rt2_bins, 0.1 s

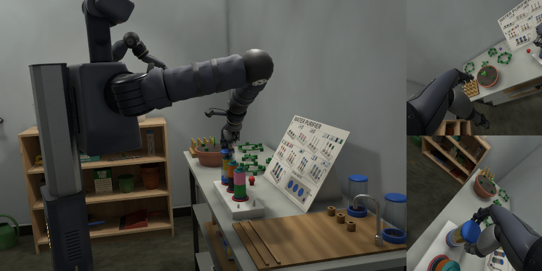R 498 -31 164, 0 0 -100, 35 94 0, 49, tips 14 14 124, 24 78 125, 6 77 125, -10 41 57, -21 40 52. L 404 378 427, 0 0 -100, -98 18 0, 96, tips 15 12 123, 21 -106 124, 4 -106 125, -13 -107 122, -28 -104 102. Base. Camera -260 -1140 502, 50 85 -20, 86 -51 -5

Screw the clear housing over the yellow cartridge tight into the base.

0 128 128 128 128 128 108 165 129 128 129 128 128 128 128 128 128 127 129 127 128 128 128 128 128 128 128 128 128 0 128 128 128 128 128 128 128 128 128 128 128 128 128 128 128 128 128 128
